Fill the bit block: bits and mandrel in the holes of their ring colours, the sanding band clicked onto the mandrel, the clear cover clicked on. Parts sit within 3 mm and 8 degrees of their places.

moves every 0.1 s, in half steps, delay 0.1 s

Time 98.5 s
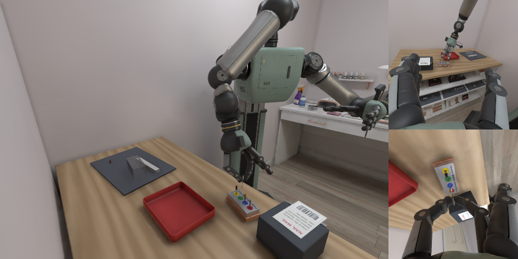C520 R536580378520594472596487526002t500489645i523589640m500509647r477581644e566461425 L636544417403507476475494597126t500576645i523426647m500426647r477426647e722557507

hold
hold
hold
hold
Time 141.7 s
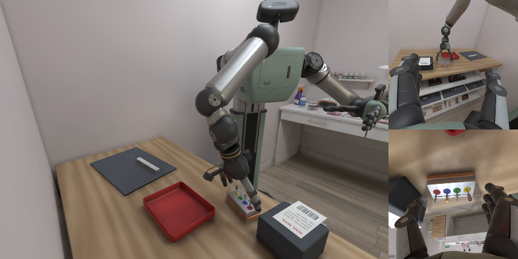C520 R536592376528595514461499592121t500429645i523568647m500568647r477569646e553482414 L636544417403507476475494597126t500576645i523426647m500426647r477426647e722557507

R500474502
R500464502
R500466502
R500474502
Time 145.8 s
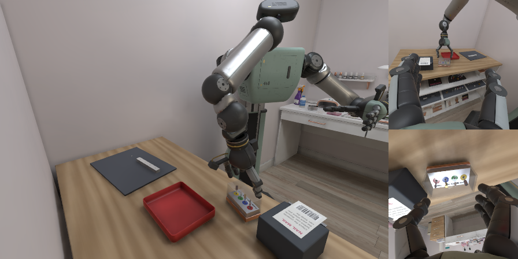C520 R539581376524595519462491592094t500443645i523558646m500554647r477554647e556476416 L636544416403507476475494597126t500576645i523426647m500426647r477426647e722557507

R501428530497498494500t500489500i500509500m500512500r500512500e496434526
R500430548495498494500t500491501i500510500m500511500r500511500e509434533
R501440560495500494500t500492500i500508500m500508500r500508500e514432539
R504448568495500494500t500494500e516440539
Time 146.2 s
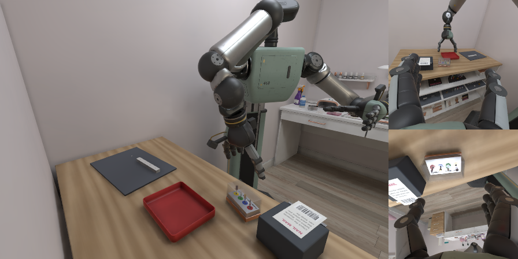C520 R539567382528595517461495592122t500430645i523569647m500570647r477570647e557463422 L636544417403507476475494597126t500576645i523426647m500426647r477426647e722557507

R502458566e521458532
R499466556498500496500e516468527
R500472544e504468526
R501480534500500498500e496472522
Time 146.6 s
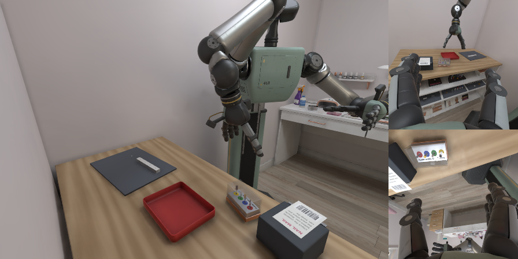C520 R539557396531594513462500592126t500425645i523574646m500574647r477574647e562451430 L636544417403507476475494597126t500576645i523426647m500426647r477426647e722557507

R500486524500498498500e493480515
R499492514
R499496506
hold
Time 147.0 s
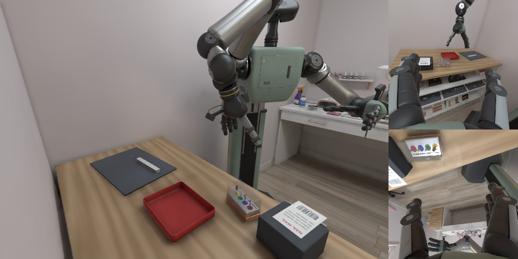C520 R539554401532594513461501592126t500424645i523574646m500574647r477574647e561446434 L636544417403507476475494597126t500576645i523426647m500426647r477426647e722557507

R498500502
hold
hold
hold
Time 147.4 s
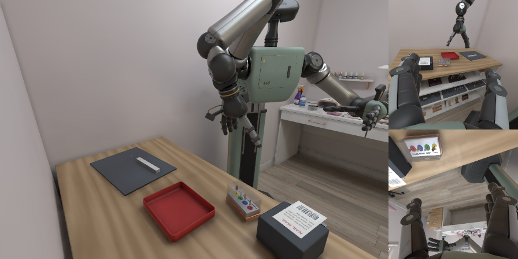C520 R539554401532594513461500592126t500424645i523574646m500574647r477574647e561446434 L636544417403507476475494597126t500576645i523426647m500426647r477426647e722557507

hold
hold
hold
hold
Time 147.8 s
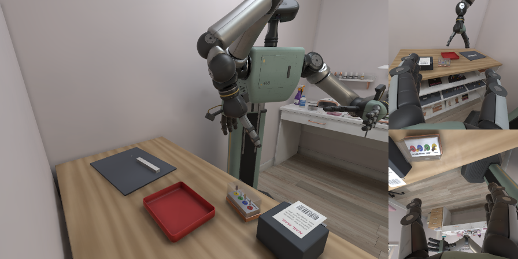C520 R539554401532594513461500592126t500424645i523574646m500574647r477574647e561446434 L636544417403507476475494597126t500576645i523426647m500426647r477426647e722557507

done
